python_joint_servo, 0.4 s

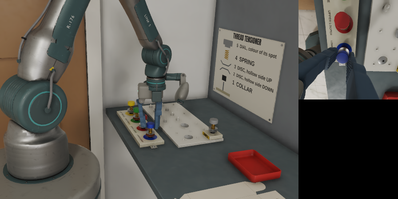R joints 25 23 124 -1 33 132, 422 -183 62, -1 -1 -100, 42 -91 0, 28. Torso joints 124. Base. Camera -549 -507 517, 89 32 -33, 34 -94 2
arm.servo_j([0.428, 0.407, 2.169, -0.020, 0.569, 2.301])
arm.gripper.move(0.028)
torso.move(0.124)
base.move(0.000, 0.000, 0.000)

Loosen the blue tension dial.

arm.servo_j([0.403, 0.411, 2.162, -0.001, 0.571, 1.348])
arm.gripper.move(0.000)
